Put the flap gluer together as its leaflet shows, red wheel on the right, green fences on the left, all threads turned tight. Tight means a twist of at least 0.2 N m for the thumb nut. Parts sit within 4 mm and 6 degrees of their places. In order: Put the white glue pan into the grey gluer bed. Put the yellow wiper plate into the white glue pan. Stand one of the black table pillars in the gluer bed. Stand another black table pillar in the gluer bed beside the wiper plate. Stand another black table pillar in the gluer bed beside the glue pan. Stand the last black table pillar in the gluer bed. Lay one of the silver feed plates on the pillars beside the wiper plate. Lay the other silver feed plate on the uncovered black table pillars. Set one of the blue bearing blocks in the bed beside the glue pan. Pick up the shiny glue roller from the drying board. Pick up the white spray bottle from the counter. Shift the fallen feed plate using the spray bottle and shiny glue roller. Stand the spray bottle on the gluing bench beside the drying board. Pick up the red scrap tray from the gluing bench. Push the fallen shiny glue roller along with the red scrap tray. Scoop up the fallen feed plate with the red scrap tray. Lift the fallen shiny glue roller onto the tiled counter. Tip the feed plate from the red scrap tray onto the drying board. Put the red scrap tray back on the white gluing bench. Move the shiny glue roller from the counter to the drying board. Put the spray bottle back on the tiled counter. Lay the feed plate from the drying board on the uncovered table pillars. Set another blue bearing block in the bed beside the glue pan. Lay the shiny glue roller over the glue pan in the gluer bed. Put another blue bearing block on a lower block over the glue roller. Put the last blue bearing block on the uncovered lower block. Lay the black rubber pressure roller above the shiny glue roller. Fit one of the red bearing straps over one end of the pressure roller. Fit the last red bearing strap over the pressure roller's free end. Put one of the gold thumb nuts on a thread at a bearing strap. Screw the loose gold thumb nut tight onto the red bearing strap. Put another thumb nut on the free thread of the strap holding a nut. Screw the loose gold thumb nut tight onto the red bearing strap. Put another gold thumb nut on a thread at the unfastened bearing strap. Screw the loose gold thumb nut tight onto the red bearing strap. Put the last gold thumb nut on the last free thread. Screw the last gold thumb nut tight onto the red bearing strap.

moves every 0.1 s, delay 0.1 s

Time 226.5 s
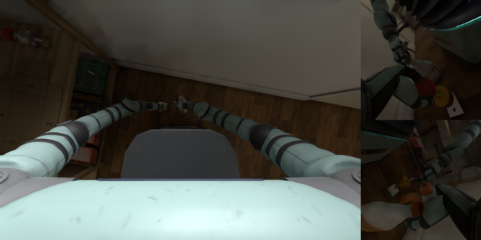C591 R503704273493594534401489509052t517505605i518570605m503570605e571610233 L465710267510599508401511488044t513489604i518432605m504432605e416605236 E500562

Rt497503500
hold
Rt498503500
hold
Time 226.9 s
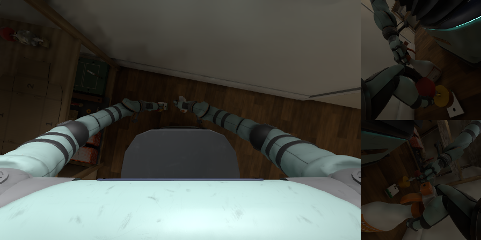C591 R503704273493594534401489509050t513507605i518570605m503570605e571610234 L465710267510599508401511488044t513489604i518432605m504432605e416605236 E500562

Rt499502500
Rt499502500
R499498500500499500500
R498497500500497499500t500501500
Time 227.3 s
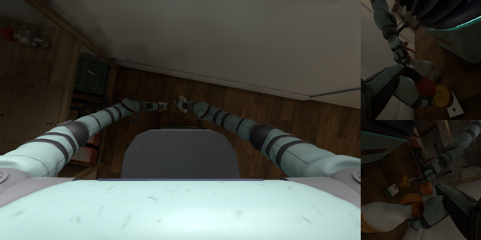C591 R503704273493594534401489509048t512509605i518570605m503570605e571610233 L465710267510599508401511488044t513489604i518432605m504432605e416605236 E500562

R500497499499494497500
R501497498499493497500t501500500
R503497499499493496500t501499500
R503497499499493496500
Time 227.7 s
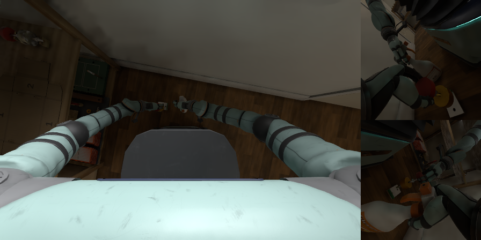C591 R503704273493594533400492502047t512510605i518570605m503570605e572607242 L465710267510599508401511488044t513489604i518432605m504432605e416605236 E500562

R503498499499493496500
R502499499499494496500
R502499500499495497500
R501500499500497498500
